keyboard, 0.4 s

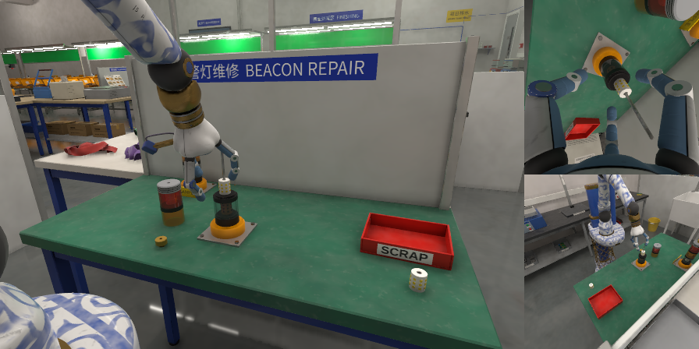R -121 236 647, 12 93 35, 32 -37 87, 78, tips 0 -47 147, 41 23 146, -41 24 147. Base. Camera 389, -1 33 94, 100 3 0

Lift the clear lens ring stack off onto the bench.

> d14 f58 w21 i2 e2 l1
